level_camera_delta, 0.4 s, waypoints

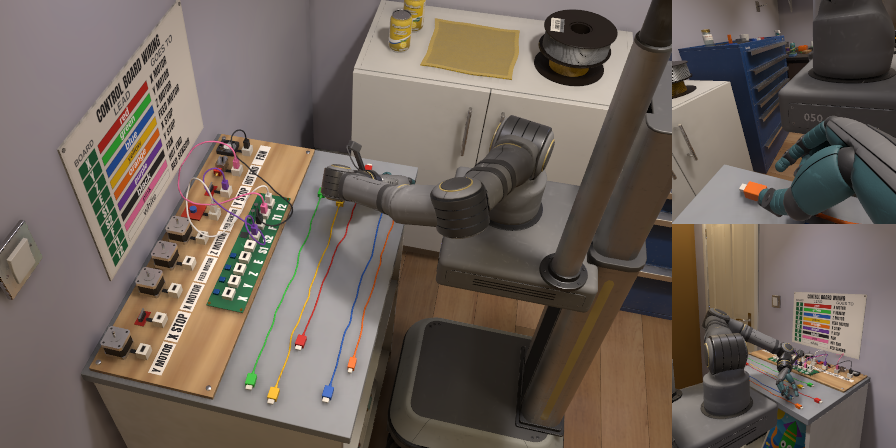R 144 1062 1105, 19 64 74, 97 0 -25, 12, tips 12 22 105, 13 57 105, 5 36 62. Base. Camera 1960, 0 74 68, 100 0 0

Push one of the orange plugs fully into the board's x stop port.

R503509511500500500501t500500500i500500500m500500500 B500500500
